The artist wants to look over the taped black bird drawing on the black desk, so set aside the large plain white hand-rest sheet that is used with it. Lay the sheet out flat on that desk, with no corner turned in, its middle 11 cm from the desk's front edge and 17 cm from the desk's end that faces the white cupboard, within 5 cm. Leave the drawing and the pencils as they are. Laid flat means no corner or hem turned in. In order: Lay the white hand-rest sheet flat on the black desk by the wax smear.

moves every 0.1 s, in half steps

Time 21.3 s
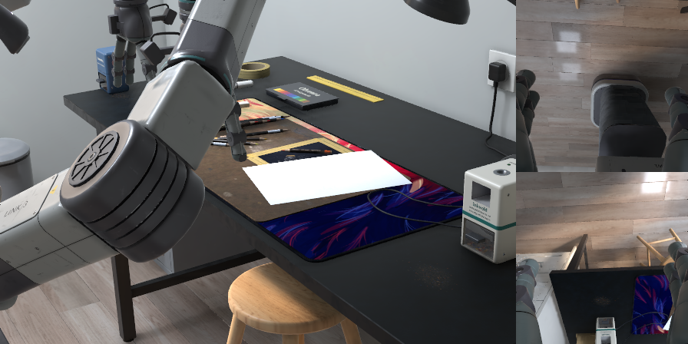C521 R483589514500600500450500587126t500425646i512574647m488574647e468574431 L444602620500600500550500413126t500575645i512426647m488426647e361569656

R498498500 L498498500
L506502503502498498500
L522512511
L541524521503496496500
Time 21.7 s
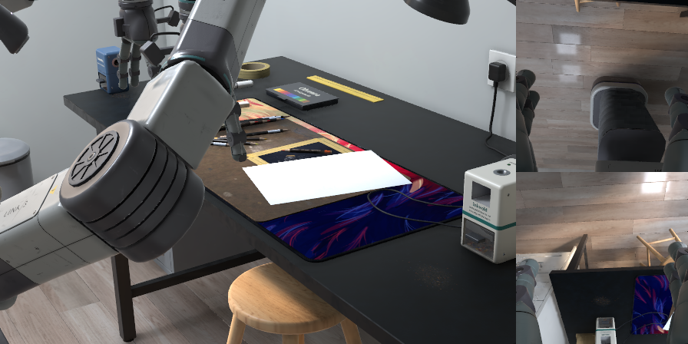C521 R483589514500600500450500587126t500425646i512574647m488574647e468574431 L448605621501600501551500414126t500575645i512426647m488426647e362570655

L561534532507492493500
L574542539509490491500
L580546540511488488500e550508485
L582546541511488488500e554510483
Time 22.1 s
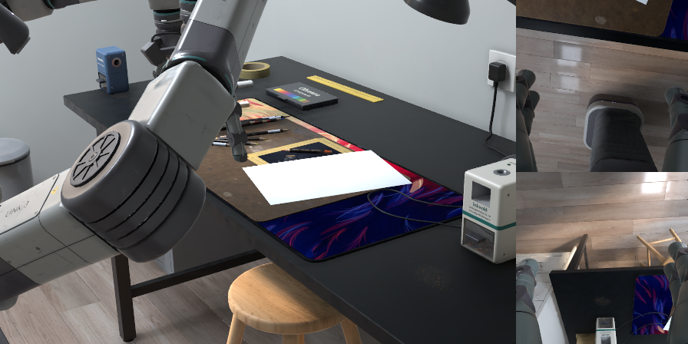C521 R483590514500600500450500587126t500425646i512574647m488574647e468574431 L465615630507599508558502419126t500575645i512426647m488426647e370572654

L584546541511490488500e556512480
L582548541511490488500
L583550543511488488500
L583550543510488487500
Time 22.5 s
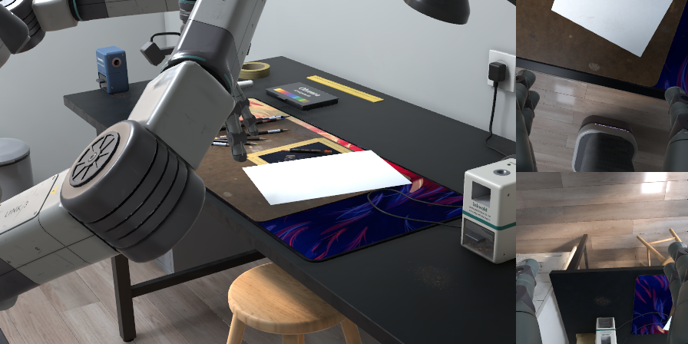C521 R483589514500600500450500587126t500425646i512574647m488574647e468574431 L484626640513598516565504424126t500575645i512426647m488426647e382575649

L582552541510488487500
L582554541511488488500
L580554540509492491500
L576554538507494493500
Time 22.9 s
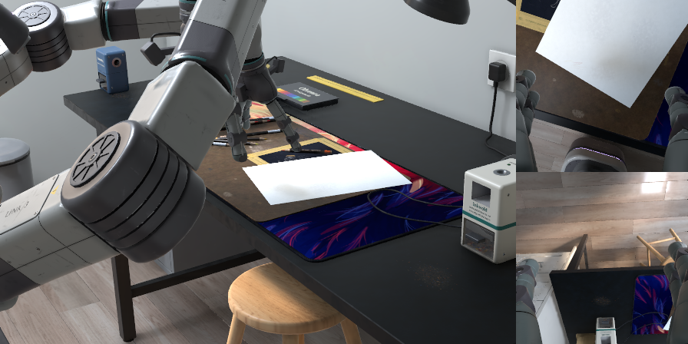C521 R483589514500600500450500587126t500425646i512574647m488574647e468574431 L503638649518595524570504429126t500575645i512426647m488426647e396583643

L569552535505494493500
L554542529505496493500
L537530519503496494500
L520516511
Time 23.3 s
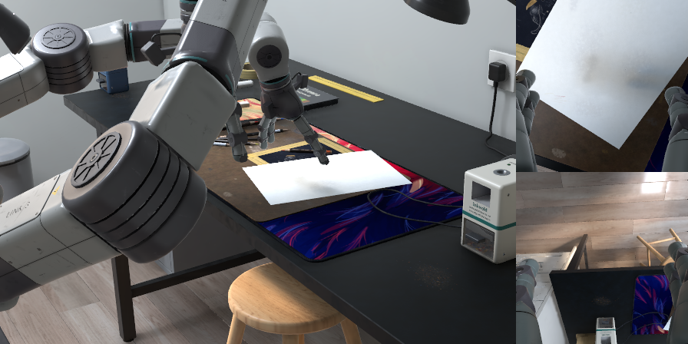C521 R483589514500600500450500587126t500425646i512574647m488574647e468574431 L514647654520594527573504432126t500575645i512426647m488426647e406591636

L504504503502500498500
R496496501
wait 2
L496498501
hold
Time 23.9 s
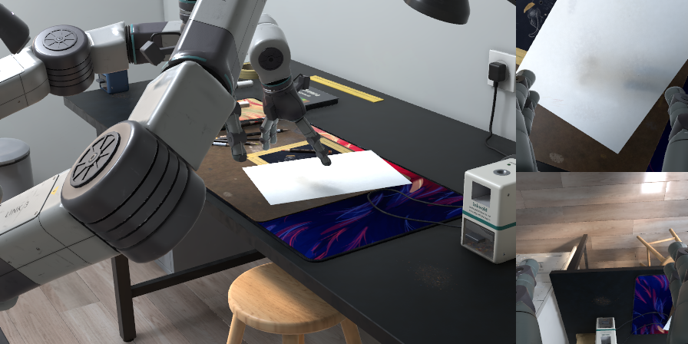C521 R483589514500600500450500587126t500425646i512574647m488574647e468574431 L515648655521594527573504432126t500575645i512426647m488426647e407592635

L494496501
L492494501
hold
hold
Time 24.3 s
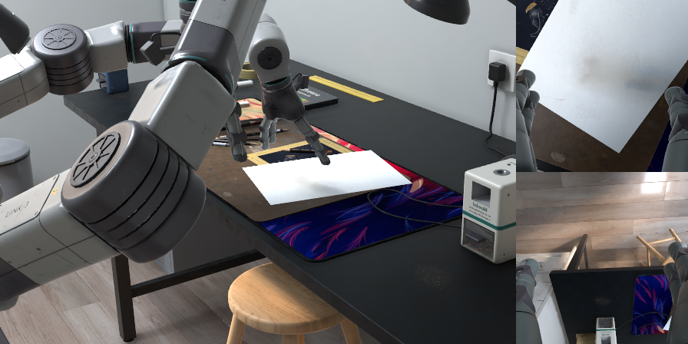C521 R483589514500600500450500587126t500425646i512574647m488574647e468574431 L514647655521594527573504432126t500575645i512426647m488426647e407592636

L496500501
L496516501
L496536501
L494550503
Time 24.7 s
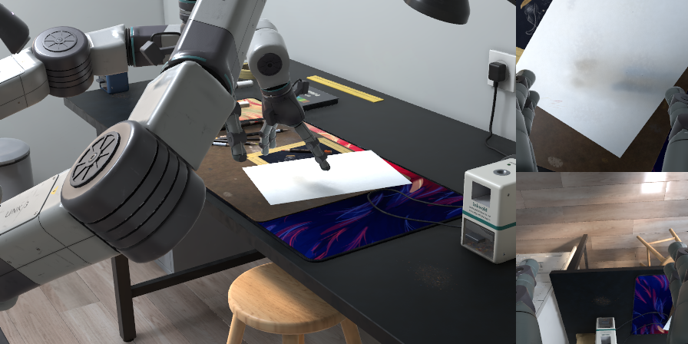C521 R483589514500600500450500587126t500425646i512574647m488574647e468574431 L514650655521594527573504432126t500575645i512426647m488426647e407594636

L494550503
L494540501500498498500
L494526501
L496518501500500500500
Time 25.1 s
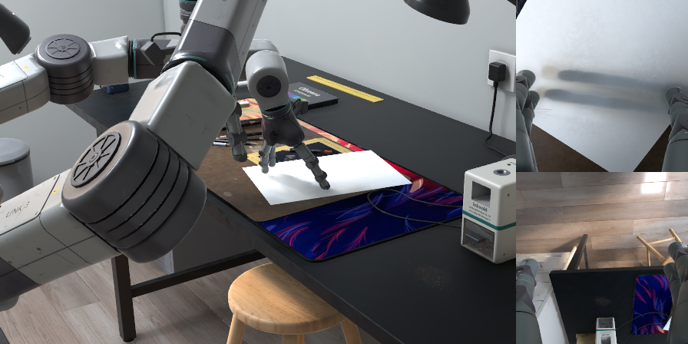C521 R483589514500600500450500587126t500425646i512574647m488574647e468574431 L514661655521594527574503432126t500575645i512426647m488426647e406597638

L496518501
L496512501
L496512501
hold
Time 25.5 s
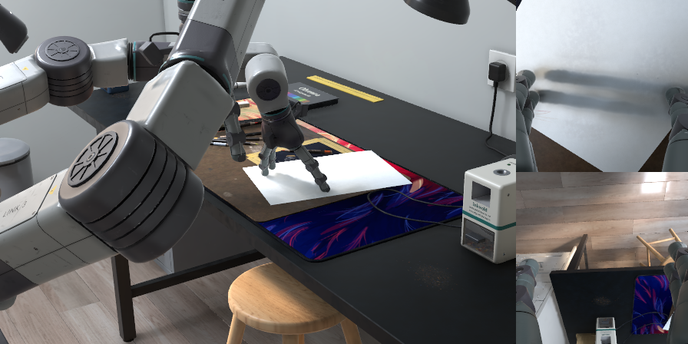C521 R482589514500600500450500587126t500425646i512574647m488574647e468574431 L514662655522594527573503432126t500575645i512426647m488426646e407598638

hold
L494508497500506502500
L489502493500512502500
L485502490500520500500e490494513
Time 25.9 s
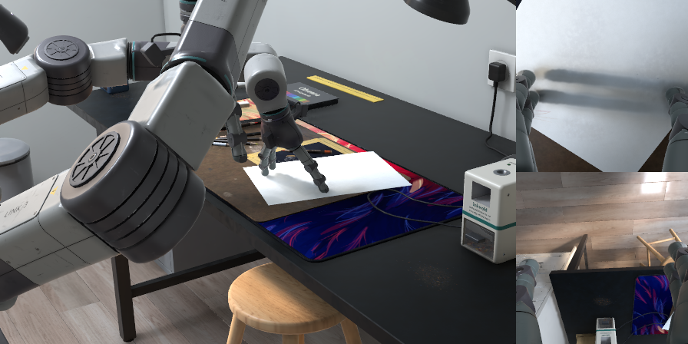C521 R483590514500600500450500587126t500425646i512574647m488574647e468574431 L513662655522594526571503429126t500575645i512426647m488426646e406598639

L482502484500526500500
L475502481500532500500
L475502479500536500500
L475502479500538500500m500501501
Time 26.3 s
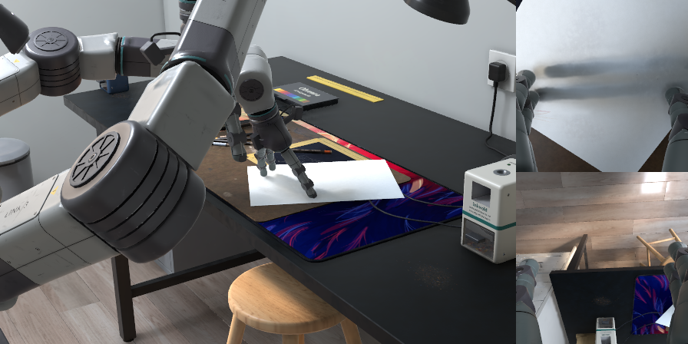C521 R483589514500600500450500587126t500425646i512574647m488574647e468574431 L510662651527594522556503417126t500575645i512426647m488426646e399595645

L475502479500538500500
L475502479502538500500
L479502481502538500500m500502501
L481504480500538500500
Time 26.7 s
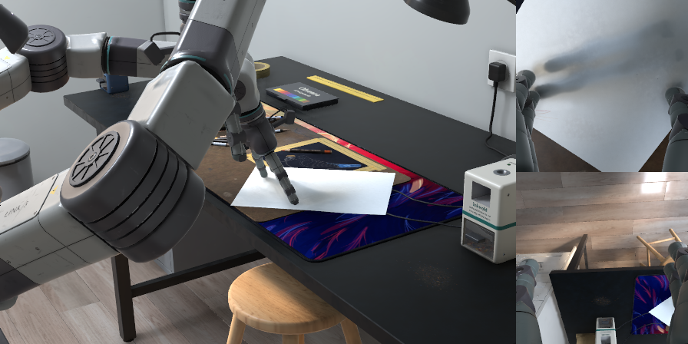C521 R483589514500600500450500587126t500425646i512574647m488574647e468574431 L505662646534593513528503404126t500575645i512426647m488426647e392595651

L483504480500540500500
L487504480500540500500m500502500
L491504479500540500500
L497502476502538498500
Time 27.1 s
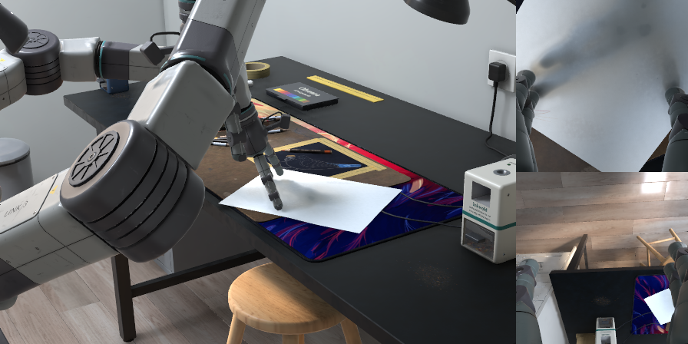C521 R483589514500600500450500587126t500425646i512574647m488574647e468574431 L503662642537593503499503400126t500575645i512426647m488426646e389598654

L500502472501538496500
L505504459501540496500
L513504448501538496500m500499500
L523504432501538492500e530516482
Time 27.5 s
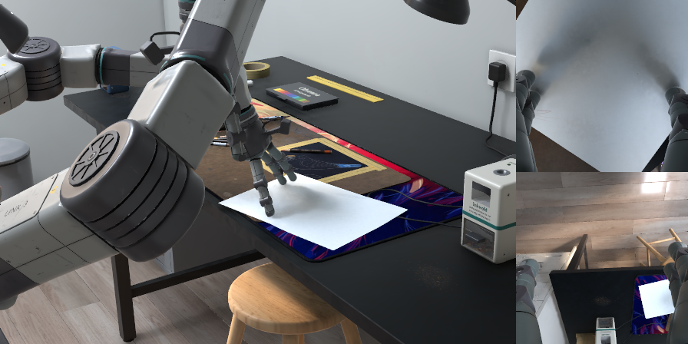C521 R483589514500600500450500587126t500425646i512574647m488574647e468574431 L505662634539592492472504404126t500575645i512426647m488427647e389601655

L532506421501536490500
L539506412500528488500
L544502407498518488500m500502501
L544504409494508489500m500502501
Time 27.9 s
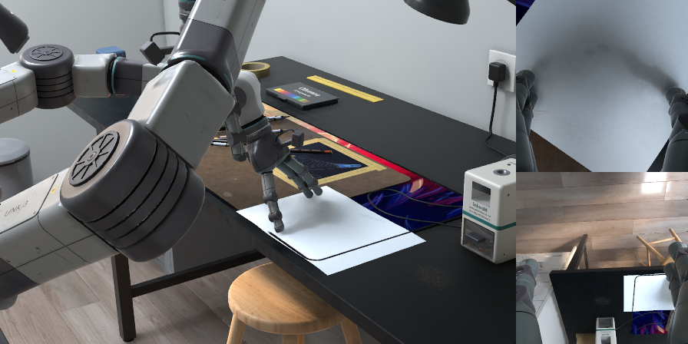C521 R483589514500600500450500587126t500425646i512574647m488574647e468574431 L514662615543588482453506412126t500576645i512426647m488425646e397604649

L546506409492504489500m500502501
L548506407492502489500m500504501
L551504410494500489500t500499501m500503501
L550504407498500486500t500498501
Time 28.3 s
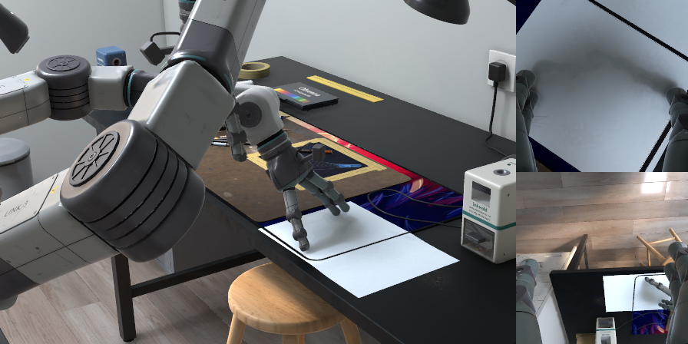C521 R483589514500600500450500587126t500425646i512574647m488574647e468574431 L525663596550584477452504413126t500576645i512426647m488425646e406607640

L548506407500500486500e548506437
L548506409500498488500
L548504409499498490500m500501501
L548504409497500492500t500498501
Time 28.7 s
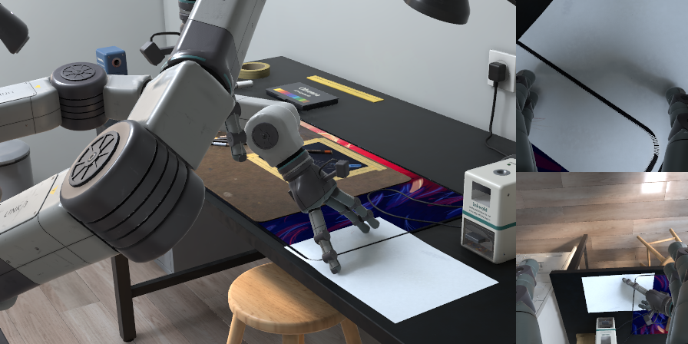C521 R483589514500600500450500587126t500425646i512574647m488574647e468574431 L536663577556579475453506412126t500575645i512426647m488425646e416608627

L549506411495500495500m500502501
L542506422497500494500m500504501
L535504431t500499500
L524504450
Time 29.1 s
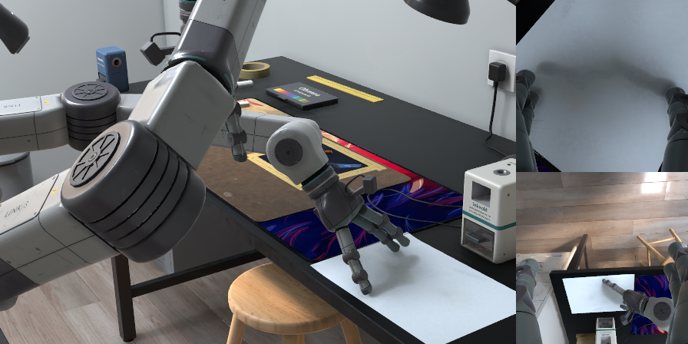C521 R483589514500600500450500587126t500425646i512574647m488574647e468574431 L546663560558577473452505412126t500575646i512426647m488426646e423612609

L515504464
L508502481
Lm500502501
hold
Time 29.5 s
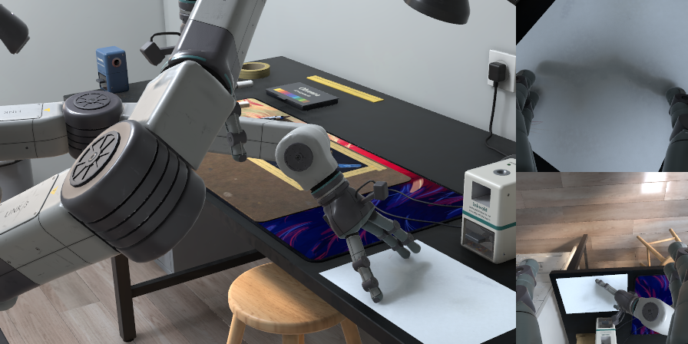C521 R483589514500600500450500587126t500425646i512574647m488574647e468573431 L548663555558577473452505412126t500576645i512426647m488426646e425614602

Lt500497501
L496500499
L496484501
L495462507
L483438524t500501500m500499500
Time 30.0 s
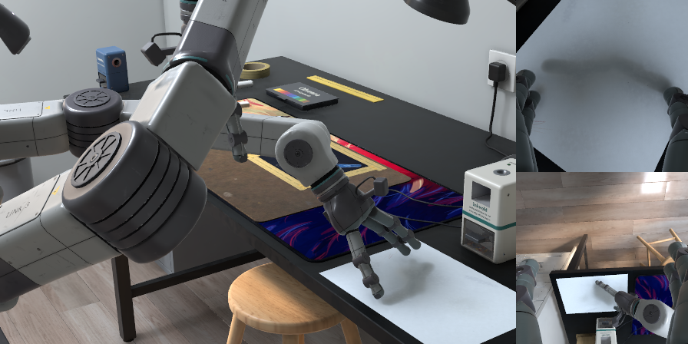C521 R483589514500600500450500587126t500425646i512574647m488574647e468574431 L548660555558577473453506412126t500573646i512426647m488427647e425612603

L470426544
L462426562
L456430566
L457434568
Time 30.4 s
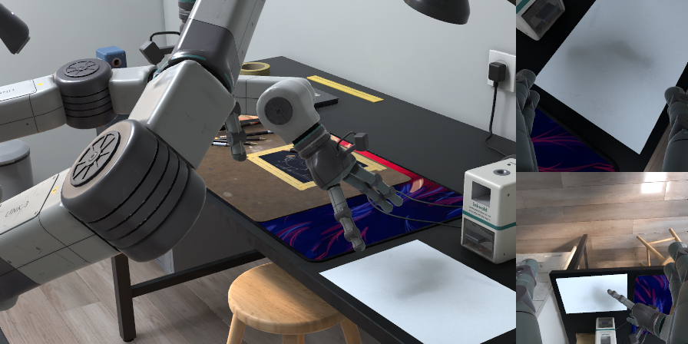C521 R483589514500600500450500587126t500425646i512574647m488574647e468573431 L541645567559576474453506412126t500575646i512426647m488426647e419602619

L460438562
L470452546
L478466533
L488484516
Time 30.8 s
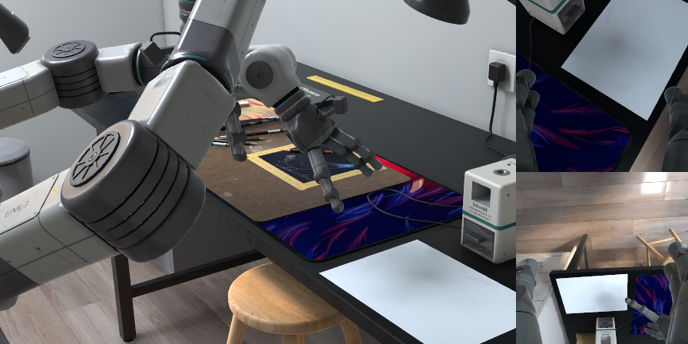C521 R483589514500600500450500587126t500425646i512574647m488574647e468573431 L535635578559576474453506412126t500575646i512426647m488426647e413597629

hold
hold
hold
L496496501
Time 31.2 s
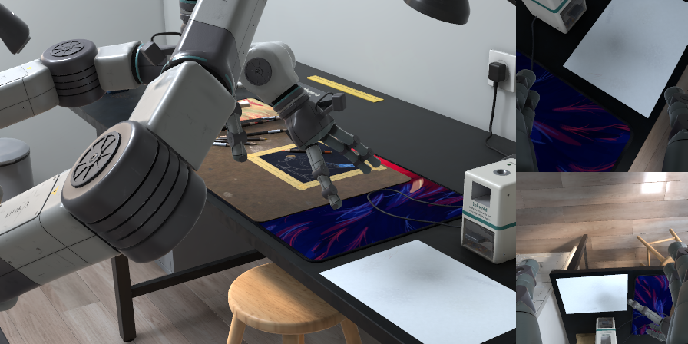C521 R483589514500600500450500587126t500425646i512574647m488574647e468574431 L535634579559577474453506412126t500575646i512426647m488426647e413597629

hold
hold
hold
hold
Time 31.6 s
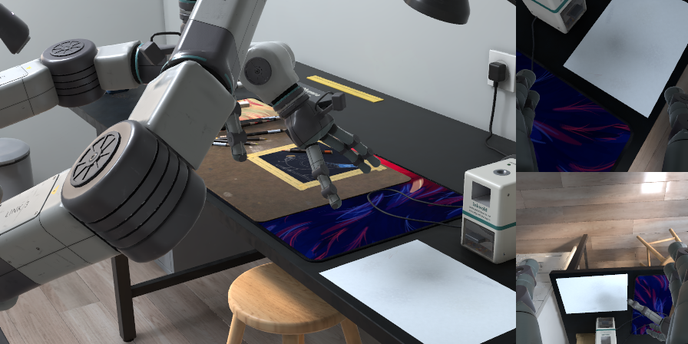C521 R483589514500600500450500587126t500425646i512574647m488574647e468573431 L535634579559577474453506412126t500575646i512426647m488426647e412597629

hold
hold
hold
hold
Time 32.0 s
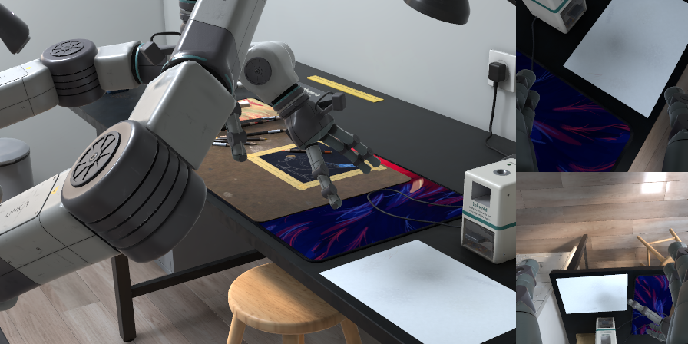C521 R483589514500600500450500587126t500425646i512574647m488574647e468574431 L535634579559577474453506412126t500575646i512426647m488426647e412597629

done
